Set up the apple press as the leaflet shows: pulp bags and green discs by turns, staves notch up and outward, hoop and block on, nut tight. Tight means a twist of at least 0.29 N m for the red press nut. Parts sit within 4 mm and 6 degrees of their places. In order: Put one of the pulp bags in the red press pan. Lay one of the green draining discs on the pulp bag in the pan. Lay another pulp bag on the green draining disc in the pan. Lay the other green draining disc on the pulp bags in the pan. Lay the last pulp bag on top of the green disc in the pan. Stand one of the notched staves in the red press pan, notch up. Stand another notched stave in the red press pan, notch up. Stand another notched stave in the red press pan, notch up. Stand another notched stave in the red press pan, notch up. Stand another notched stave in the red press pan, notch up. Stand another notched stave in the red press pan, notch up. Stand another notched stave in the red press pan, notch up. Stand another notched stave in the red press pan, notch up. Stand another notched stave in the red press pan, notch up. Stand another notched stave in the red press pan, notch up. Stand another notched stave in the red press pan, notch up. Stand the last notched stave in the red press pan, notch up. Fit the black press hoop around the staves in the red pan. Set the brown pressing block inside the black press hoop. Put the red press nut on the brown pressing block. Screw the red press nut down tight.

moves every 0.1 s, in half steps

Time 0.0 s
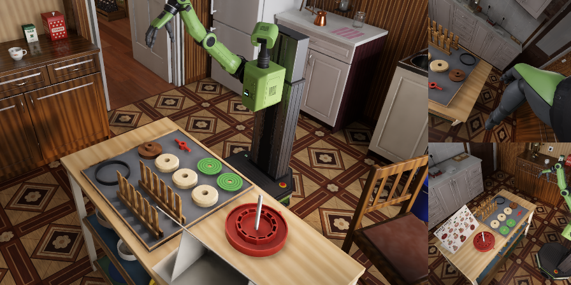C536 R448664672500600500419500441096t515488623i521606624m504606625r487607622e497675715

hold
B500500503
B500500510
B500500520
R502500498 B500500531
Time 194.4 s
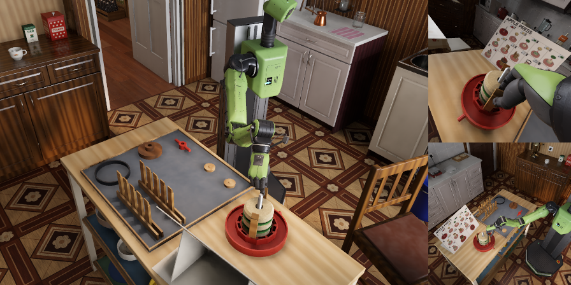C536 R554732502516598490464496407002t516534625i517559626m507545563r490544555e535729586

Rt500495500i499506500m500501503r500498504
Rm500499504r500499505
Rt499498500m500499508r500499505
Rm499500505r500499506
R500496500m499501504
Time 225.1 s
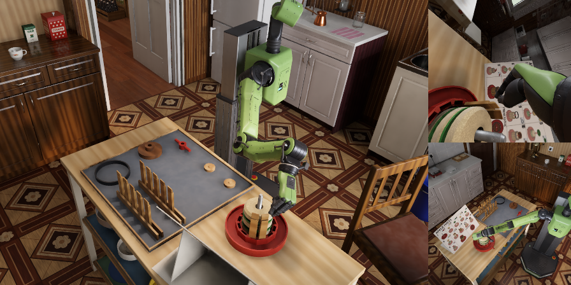C536 R559726469451586484519493402000t508544622i517548624m507545563r490543556e543721553

R505474476500492500500t506498501i501501500m500499504
R504480481500494500500m500500503r500499503
R503486487500496500500m500500502
R503492493t505498501
R502496498498498500500m500500501
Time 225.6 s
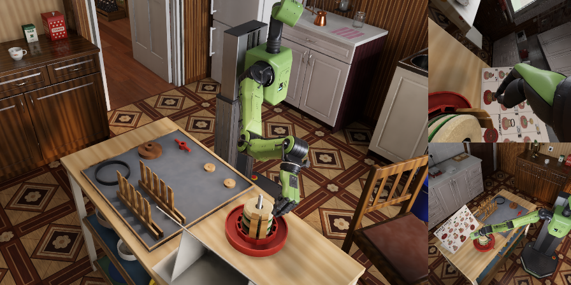C536 R560721464452586482524493403000t509544622i518548624m506544567r490542560e546717551

Rt505497501i501502501
hold
hold
R496512501500504498500
R494526501500506498500t503498500
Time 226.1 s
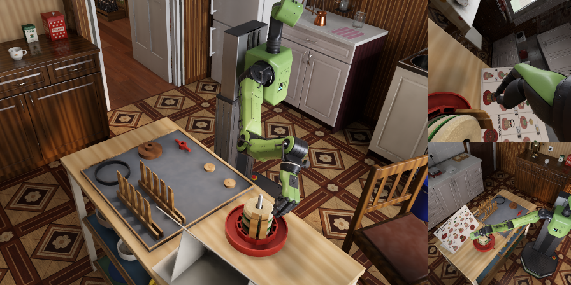C536 R560722464452586481523492403000t511542622i519550625m506544568r490542560e546718552

R496532499502506498500
R498532498
R500532500500502500500
R500532502500502500500t502502500i500498499m500500501r500500501
R500530500t502496502i499503501m500499507r500498506
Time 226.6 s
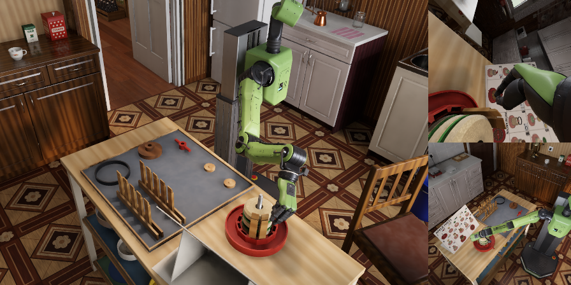C536 R559731464452586484520492402000t512541622i519550625m506544568r490542560e544721553

R500528500i499503501
R492518500500504500500t501498501i499502501
R483506497500506498500t501501500
R479500496500508498500
R481500498502506500500t501496501i499505500
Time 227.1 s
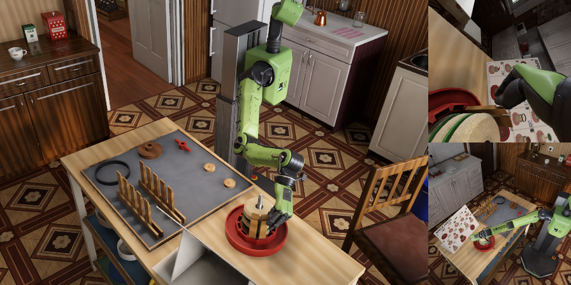C536 R556735464452587485516492402000t514539623i518553626m506543575r490540566e542722554

R487500499502504500500t501493501i498509500
Ri498509500
Ri498506499
Rt501497501
hold
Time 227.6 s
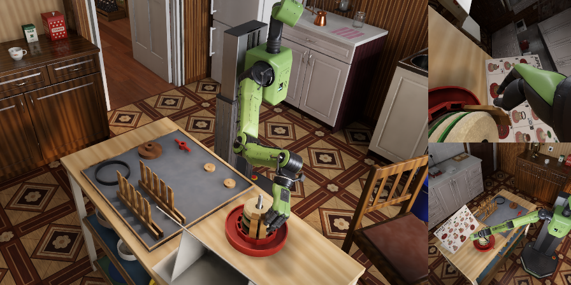C536 R555735463452587487514493401003t515534624i516561626m506543575r490540566e542721553

Rt501496501
R500502502
Rt500503501i501495500
Rt500504501i501494500
Rt500505500i501493500
Rt500507499i501493499
R502498500t500504499i500496499
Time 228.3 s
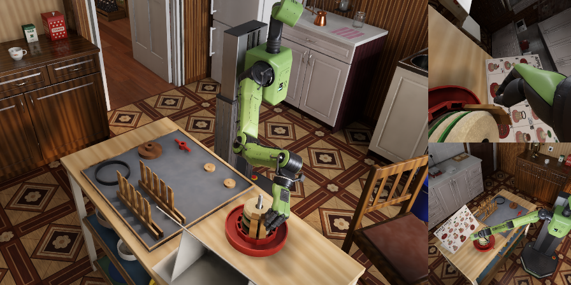C536 R554735463452587487514493401000t515539625i517554626m507543575r490540566e542722554

R500484500t501508498i501493498m500500498r500501499
R500470500t501511496i502489496m500500497r500500497
R500462500500500498500t500505499i500496499m500500497
R500464502t500504499i500496499m500500497r500500497
R500470502m500500497r500500497
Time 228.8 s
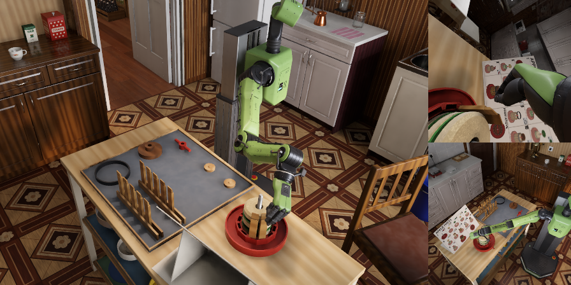C536 R555728463453587487514493401000t515542624i516553626m507543571r490540563e543719552

R498480502m500500497r500501498
R498490500m500501498
R500496500500500500500
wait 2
R500500500t500504498
hold
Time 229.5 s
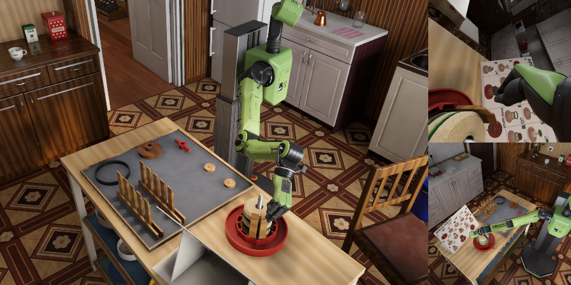C536 R555726464453587487514493401000t515541624i516553626m507544568r490541561e543717552

R496498501i501496498
R480486504502506500500t500499500i500501500m500499501r500500501
R458474507502512500500t500490500i499510500m500499504r500500503
R433474512504522499500t500484500i498516500m500500505r500499505
R418486517506528499500i499514500m500500505
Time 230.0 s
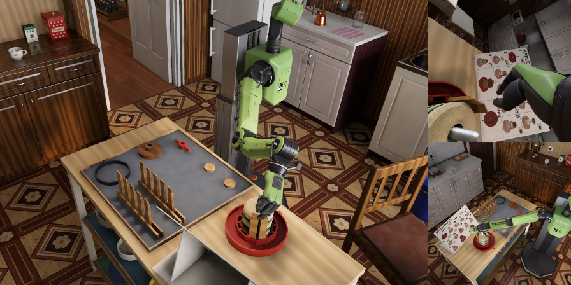C536 R547722465452588492505494400004t515533624i516560626m507543572r490540564e540715551

R410496519504534501500m500500502
R410502521502534502500m500500501
R413502524502534502500
R419500525502532502500
R435498522500528502500
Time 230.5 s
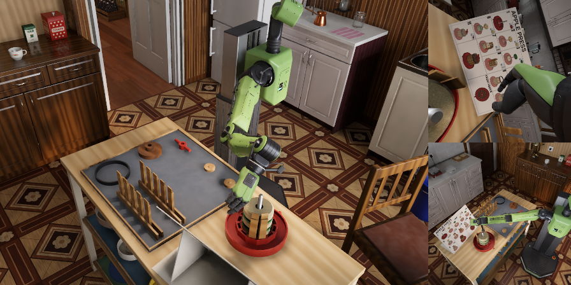C536 R522721471452587511473497404016t515525624i515569626m507544574r490540566e529711552

R452498516498520502500
R473498510498510502500t500501500
R491500504500504502500
hold
hold
B502500496
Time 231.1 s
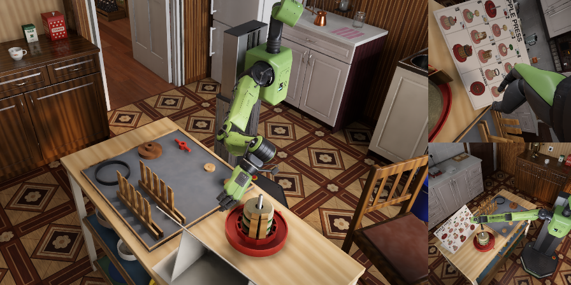C536 R517721473452587514466496406016t515526624i515569626m507544574r490540566e526710553

B508500486
B516500470
R500500498 B525499454
B531498440
R496500499 B537498430
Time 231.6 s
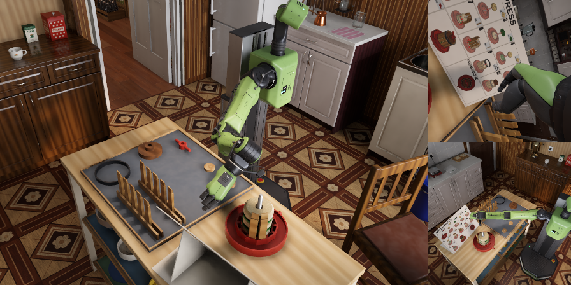C536 R501721474454587519456496410016t515526624i515569626m507544574r490540566e519710552

B540497426
B541497424
B540497426
B537497433
B532498442
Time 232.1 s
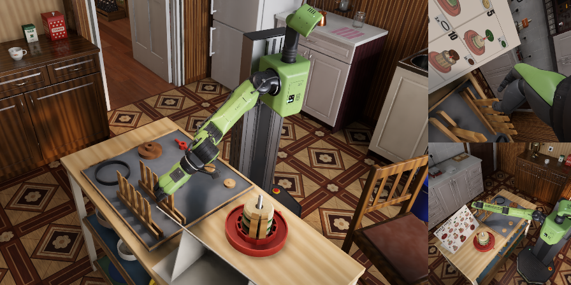C536 R464721482461587531434496425016t515526624i515569626m507544574r490540566e502709553

B525498455
R502498502 B517499470
B508499485
R504498501
hold
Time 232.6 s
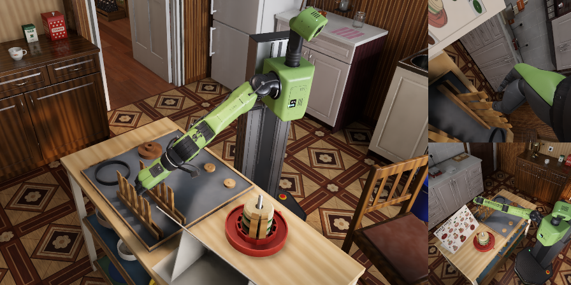C536 R452721487464587534427496432016t515526624i515569626m507544574r490540566e496709554

hold
hold
hold
hold
B500500500
hold
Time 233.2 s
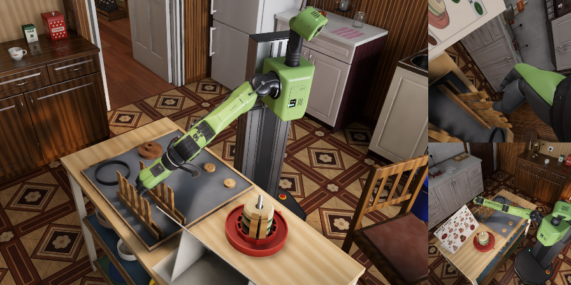C536 R452721487464587534427496432016t515526624i515569626m507544574r490540566e496710554

hold
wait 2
R501522496500502500500
R502544491
R502558491500504500500
R501554494500504500500
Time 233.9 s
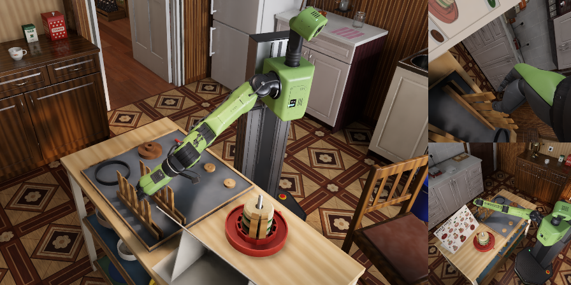C536 R452728486464587535426496433016t515526624i515569626m507544574r490540566e497712555

R502548498500504500500
R502540500
R502524500500502500500
hold
R500500500
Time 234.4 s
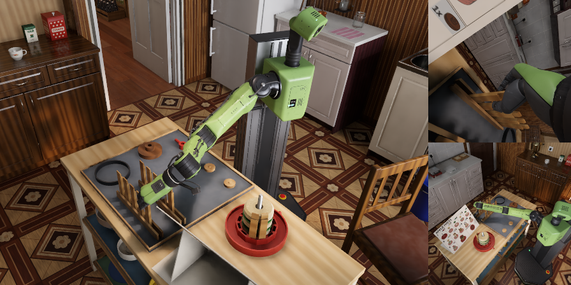C536 R452737486465587536424497435016t515526624i515569626m507544574r490540566e498715555

Rt500503500i499496500
Rt500504500i499495500
Ri500495500
Rt500503500i501494500
Rt500503500i501494500
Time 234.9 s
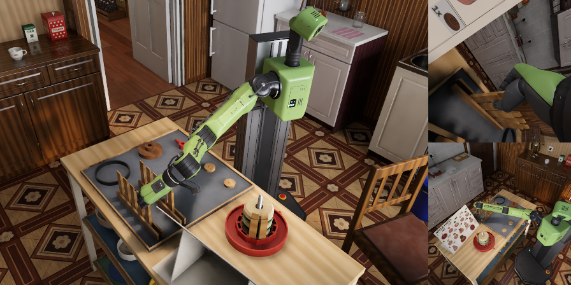C536 R452737486465587536424497435008t515530624i515562626m507544574r490540566e498715555

Rt500503500i501494500
Rt500503500i500494500
Rt500503501i501494500
Rt500503500i501494499
Rt500501500i501497499
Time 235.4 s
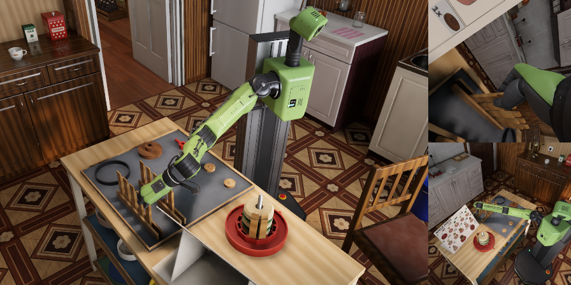C536 R452737486465587536424497435002t515533625i516555626m507544574r490540566e498715555

Rt501505498i501493498m500500499r500500499
Rt501510496i501489496m500500497r500500497
Rt501512496i502487495
Rm500500497r500500497
Rt501513497i502488496m500500497r500500497
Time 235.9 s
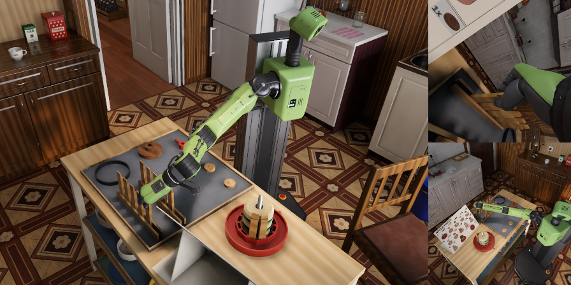C536 R452737486465587536424497435000t515533624i517553626m507544571r490540563e498715555

Rm500500497
Rm500500497r500500497
R500498500
R500486500t501511496m500500497r500501497
R500474500500498500500
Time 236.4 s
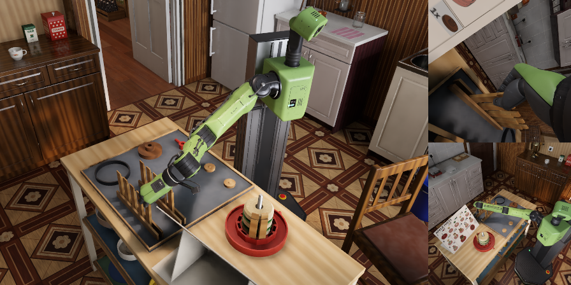C536 R452735486465587535425497434000t515534624i516554626m507544566r490541558e498715555

R502460500m500500497r500501498
R502456502500496500500e497484496
R500464502
R500480502t501512496m500501498r500502499
hold
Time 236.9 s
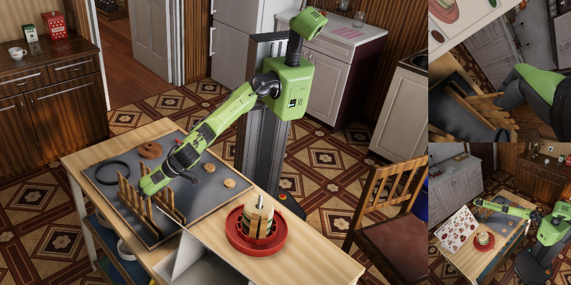C536 R452727486465587534426496433000t515534624i516554626m507544563r490542556e497712554

R502496500500500500500
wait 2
R500500500
hold
R498496500
R485476497497494507500
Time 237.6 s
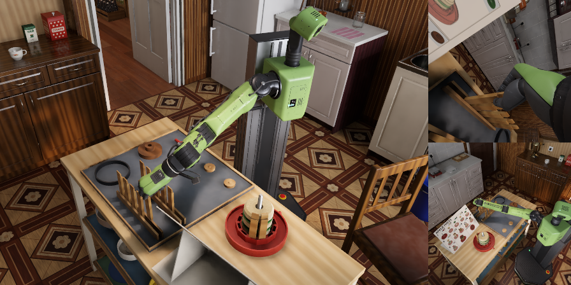C536 R452727486465587534426496433000t515534624i516554626m507545562r490543556e497711554

R468458492495488513500
R446462485490484522500
R432478479489482527500
R430490476490480531500
R431492473488478531500
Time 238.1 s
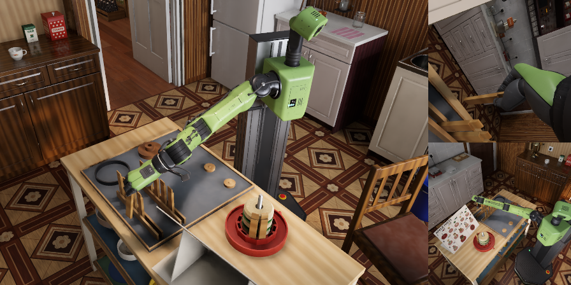C536 R440720482447582523437481425000t515534624i516554626m507545562r490543556e492709559

R439488474490476531500
R446486475490474531500
R454484475492474530500
R458482476494472528500
R466480476493470526500t502511497
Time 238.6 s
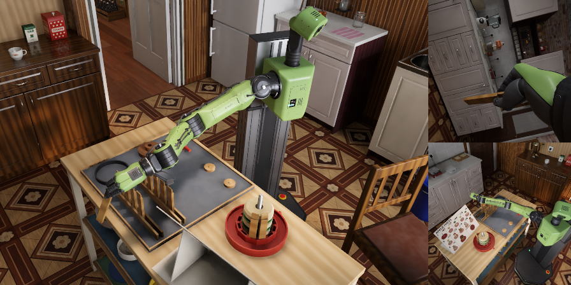C536 R424716475424565503463461416000t515534624i516554626m507545562r490543556e486707566

R473480477495470526500
R481480477497470523500
R487480478499468523500
R496480478499466523500
R500482482500466520500
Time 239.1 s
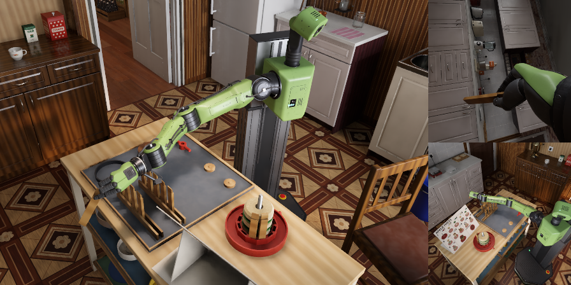C536 R418710468414547479497454412000t515534624i516554626m507545562r490543556e481702571

R507484482502466518500
R513486483504466518500t503512496
R517488484506466517500
R521490485505464515500
R526494488507464515500
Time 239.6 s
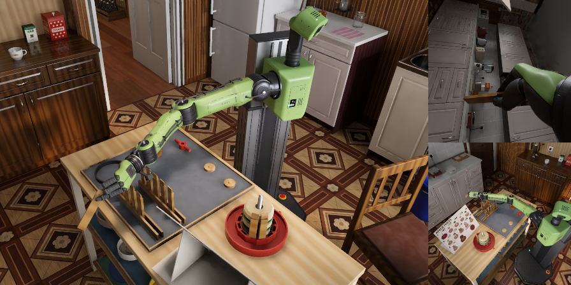C536 R421706462418534453531458415000t516534624i516554626m507545562r490543556e479696574

R531496492509464512500
R533498493509464512500
R536500497510464510500
R539504500512464510500
R542506504514464509500
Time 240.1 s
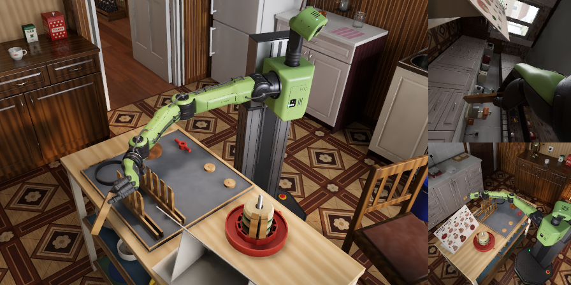C536 R430706460434530432562470427000t516534624i516554626m507545562r490543556e478690575

R542508506514464509500
R543508509514466507500
R546510513515466505500
R546512517517466505500t501511497
R547514519519466504500
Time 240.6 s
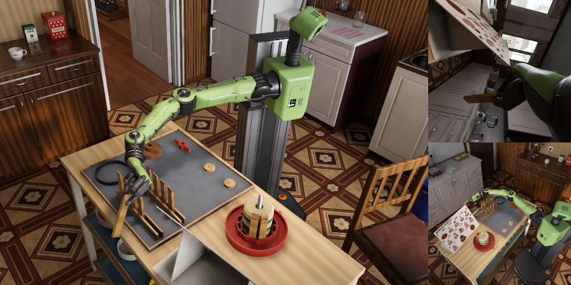C536 R443709462458537417585485450000t516534624i516554626m507545562r490543556e478684574

R548514523519466504500
R547514527521466504500
R547514529521466504500
R546516533523468501500
R544516536523468501500
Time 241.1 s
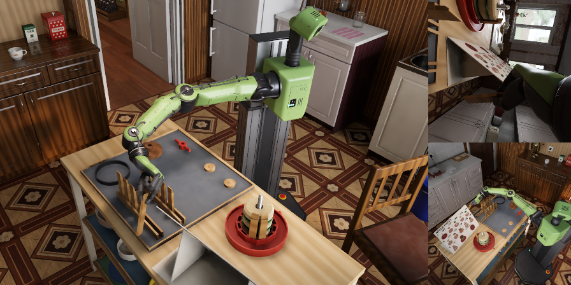C536 R456713468482552416597495476000t516534624i516554626m507545562r490543556e480679572

R543514538523468501500
R543512540524468499500
R542512544526470499500
R540510545526470499500
R536508548526470499500
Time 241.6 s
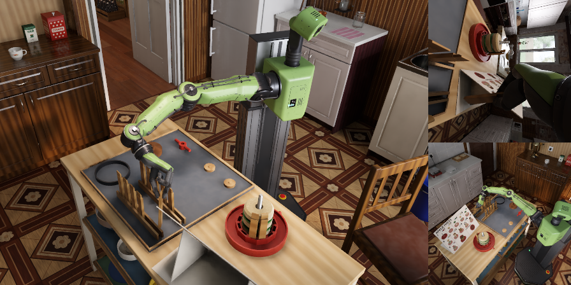C536 R466717478502567426600497500000t516534624i516554626m507545562r490543556e482675568

R535506548526472499500
R529504541522478499500
R523502532518482498500e508492488
R514502519e507504492
hold
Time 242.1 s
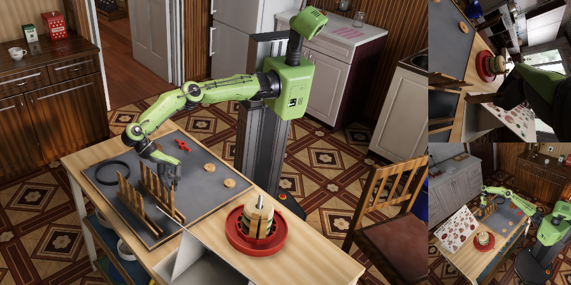C536 R474720489517580442598494520000t516534624i516554626m507545562r490543556e485673565

R500496500500500500500
hold
B500500501
B500500510
B500500527
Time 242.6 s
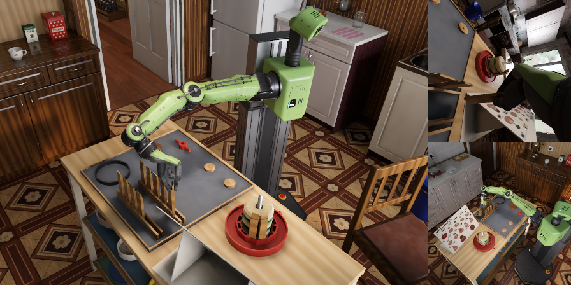C536 R475719489518580443598494521000t516534624i516554626m507545562r490543556e485673564

R504500497 B500500546
R507500496 B500500558
B500500562
B500500557
B500500544
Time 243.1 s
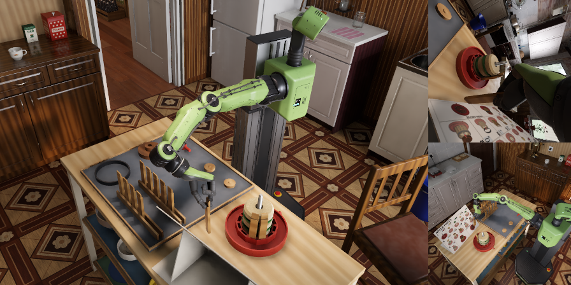C536 R508719470528580447592494539000t516534624i516554626m507545562r490543556e502673546

B500500525
R496498503500500500500 B496500512
R495498503 B484500515
R496498503 B468499530
R499496506 B455498543
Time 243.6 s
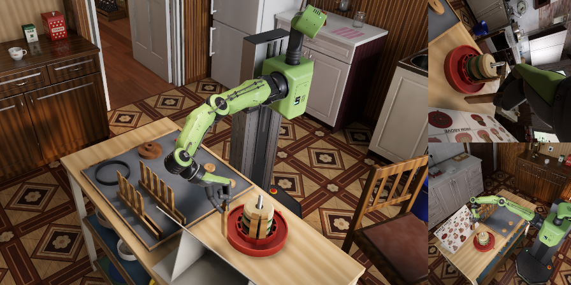C536 R519720468533580450588494547000t516534624i516554626m507545562r490543556e508673544

B452498546
R500498502t501512496 B458499540
B472499527
B488500512
R501502496
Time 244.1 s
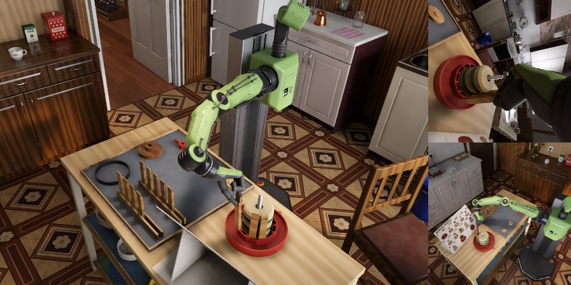C536 R529719476539580454582494557000t515534624i516554626m507545562r490543556e509673549

hold
hold
hold
hold
R502500500
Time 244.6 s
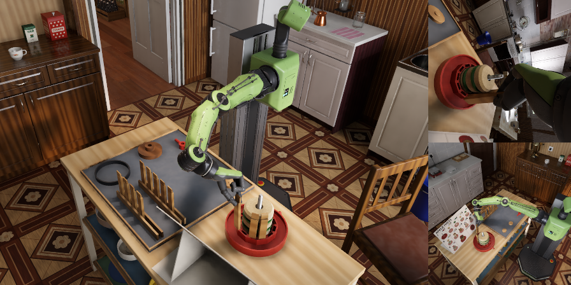C536 R529719475538580454582494557000t515534624i516554626m507545562r490543556e509673549

hold
hold
hold
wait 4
R502500502
R509506506498494500500
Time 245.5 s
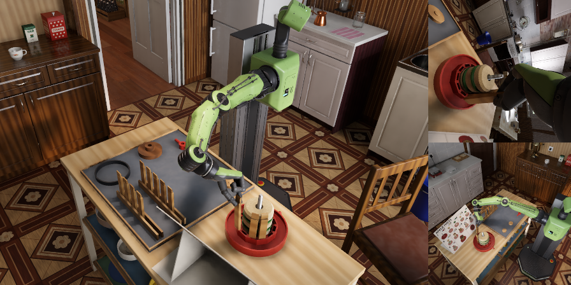C536 R529719475538580454582494557000t515534624i516554626m507545562r490543556e509673549

R520514510498486500500
R526522515498484500500
R526528515498484500500
R519528512
R512524508500494500500
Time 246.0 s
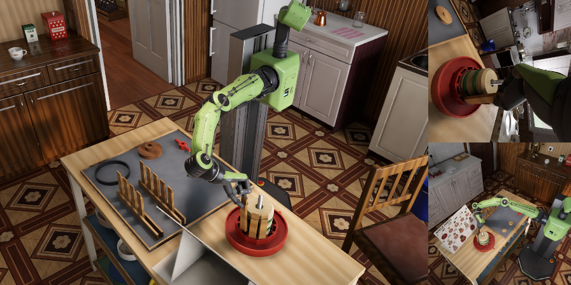C536 R535725479543580458575495566000t515534624i516554626m507545562r490543556e509674549

R505516505
R503508504
hold
hold
R500500500
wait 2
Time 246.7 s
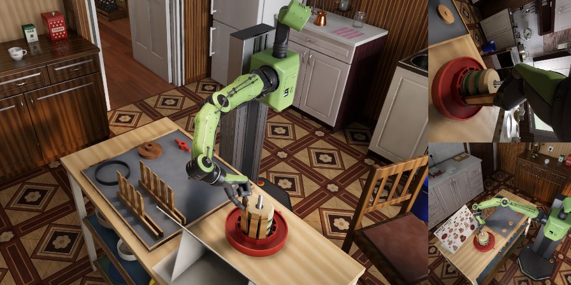C536 R536727479544580458574495567000t515534624i516554626m507545562r490543556e509674549

R500502500500502498500
R500506500
R500510502
R498510502500500498500
R496506503
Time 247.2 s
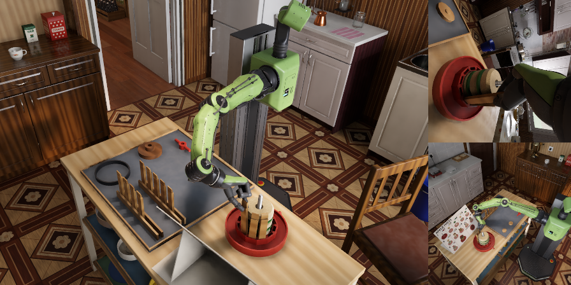C536 R535729479545579457574494566000t515534624i516554626m507545562r490543556e508675549

R495502503
R495500503
hold
R498502500
R498506500
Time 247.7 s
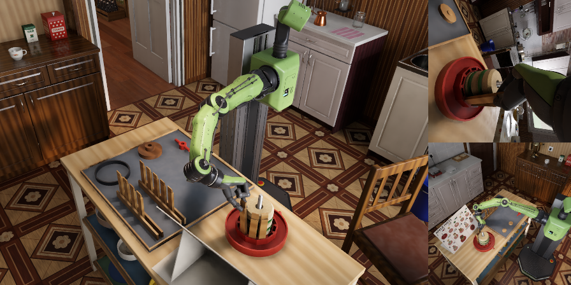C536 R534730480545579458574494567000t515534624i516554626m507545562r490543556e508676549

R500506498496500499500
R504504497493500495500
R504502497492500491500
R504502497492500491500
R503502495490500492500
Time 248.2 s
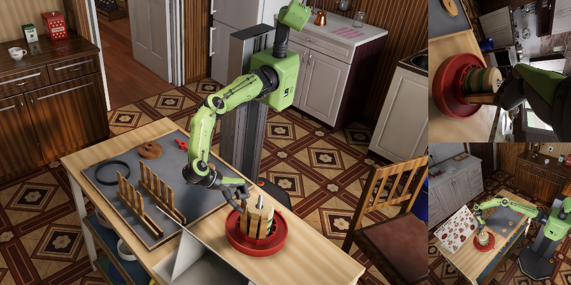C536 R535731479549573453574494567000t515534624i516554626m507545562r490543556e506678550

R505502495490502492500
R505502495492502491500
R503504495492500493500
R502506498491500494500
R502506498490500492500
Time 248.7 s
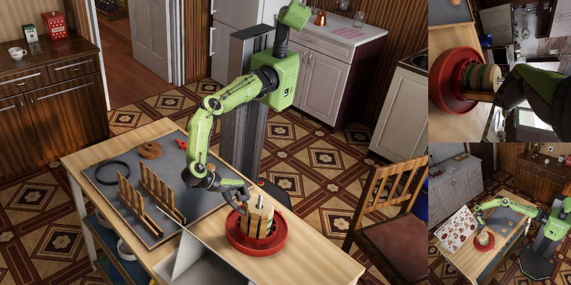C536 R536732478553567448574494567000t515534624i516554626m507545562r490543556e503680552

R504504497490502492500
R504506497492502491500e491514506
R504504497492500493500
R502504498493500495500
R502500498
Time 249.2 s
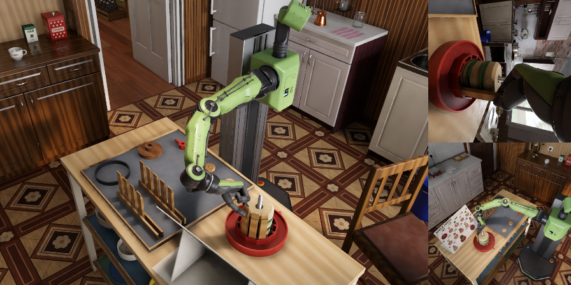C536 R537732476556560443574494567000t515534624i516554626m507545562r490543556e501684553

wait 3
Rt501506498i501494498
Rt501500500i500499500
Rt500499500i500502500
Rt500497500i500502500
Rt500496500i500503499
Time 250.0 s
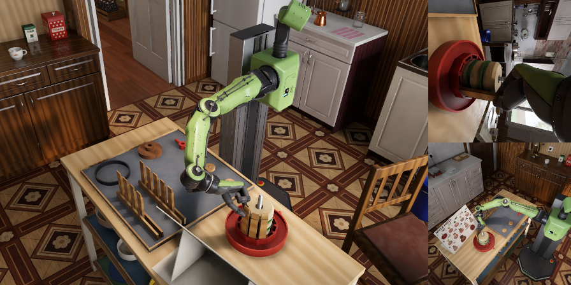C536 R537733476556559442574494567003t516532624i516555626m507545562r490543556e501684553

Rt500494500i499513499m500499503r500499502
Rm500499507r500498506
Rt500499500i499508499m500499508r500497507
Rt499503500i499501500r500498506
Rm499501504r500500504
